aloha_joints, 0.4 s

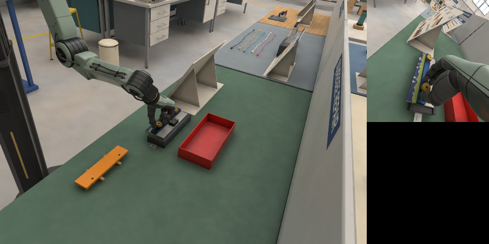R joints 58 17 78 37 -91 -81, 444 -352 76, -1 1 -100, 90 43 0, 29, tips 20 32 149, 31 81 150, 8 81 150, -14 49 77. Torso joints 825. Base. Camera 118 -1179 712, 38 72 -57, 91 -41 10
[1.016, 0.297, 1.364, 0.640, -1.582, -1.421, 0.26, 0.020, 0.032, 0.149, 0.031, 0.081, 0.150, 0.008, 0.081, 0.150, -0.014, 0.049, 0.077, 0.825, 0.000, 0.000, 0.000]

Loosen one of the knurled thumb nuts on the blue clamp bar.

[0.970, 0.106, 1.621, 0.461, -1.270, -0.820, 0.26, 0.020, 0.032, 0.148, 0.031, 0.080, 0.150, 0.008, 0.080, 0.150, -0.013, 0.049, 0.079, 0.825, 0.000, 0.000, 0.000]
